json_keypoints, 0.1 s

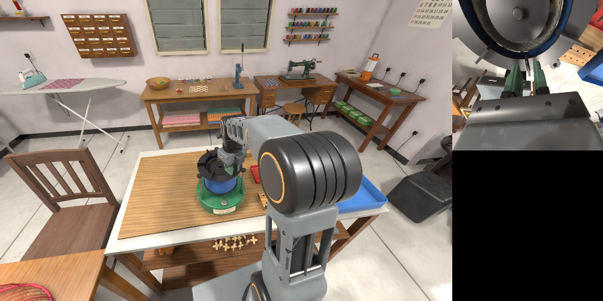R 456 -25 264, 0 0 -100, 38 -93 0, 22. Base. Camera 21 140 744, 73 -24 -64, -31 -95 0
{"arm": {"points": [455.9, -25.0, 383.9, 448.2, -6.0, 263.8, 463.9, -44.7, 264.0]}, "base": [0.0, 0.0, 0.000]}

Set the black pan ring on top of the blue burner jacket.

{"arm": {"points": [440.4, -22.0, 411.0, 425.9, 13.9, 290.9, 455.3, -58.5, 291.2]}}
